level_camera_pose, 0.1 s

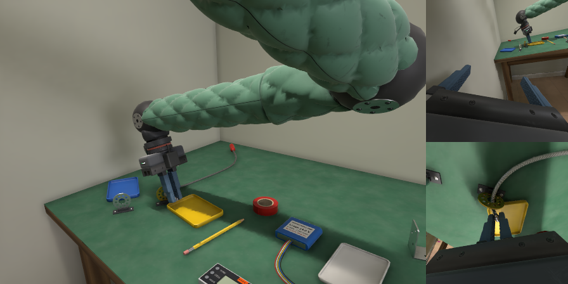R -114 335 639, 23 95 -22, 68 0 73, 11. L -686 262 342, 57 7 82, 72 43 -54, 110. Camera 1171, -1 29 96, 100 5 0
R471584410523595478568500573011 L329566336557507582572543446110

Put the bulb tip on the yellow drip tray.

R473584409525595483555500584000
